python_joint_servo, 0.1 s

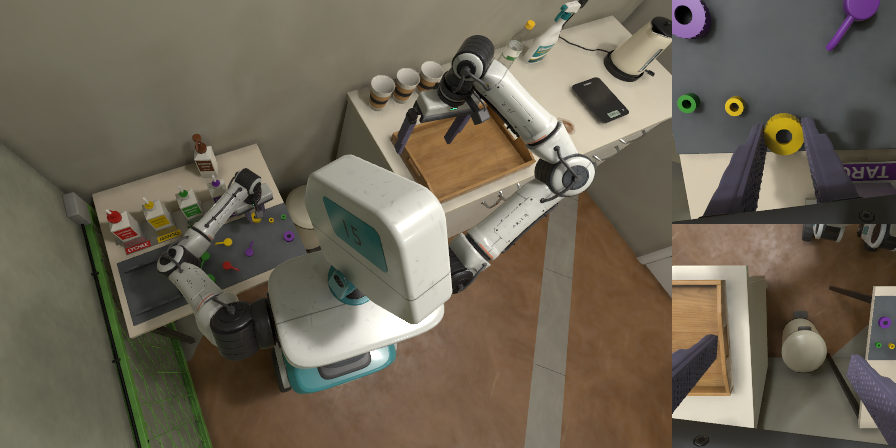R joints 156 49 -119 94 -48 111 -138, 360 -289 521, 0 0 -100, 0 100 0, 128. L joints 51 28 -65 86 56 -92 65, 481 150 36, 0 0 -100, -26 96 0, 35. Torso joints 401. Base. Camera -61 159 1231, 34 -22 -91, -29 -95 12
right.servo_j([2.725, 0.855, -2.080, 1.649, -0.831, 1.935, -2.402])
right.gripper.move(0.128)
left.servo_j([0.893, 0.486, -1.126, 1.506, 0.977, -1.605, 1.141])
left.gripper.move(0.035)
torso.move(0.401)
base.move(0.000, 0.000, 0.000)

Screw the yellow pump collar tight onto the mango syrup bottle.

right.servo_j([2.725, 0.854, -2.080, 1.649, -0.830, 1.935, -2.400])
left.servo_j([0.902, 0.539, -1.044, 1.618, 1.010, -1.715, 1.368])
left.gripper.move(0.029)
